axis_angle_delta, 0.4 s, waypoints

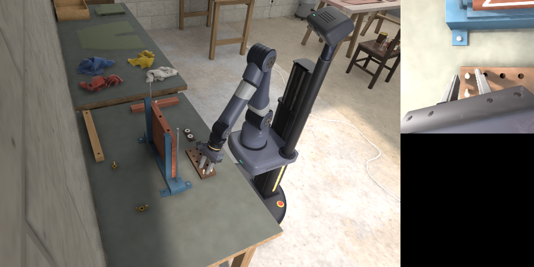R 408 112 812, 33 9 -94, 30 -96 1, 36. Base. Camera 841 846 1789, -35 -66 -67, -91 41 7

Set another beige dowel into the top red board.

position: 0.0 0.0 -1.1; rotation: 0.91 0.42 0.06 0.6
base: 0.0 0.0 0.0
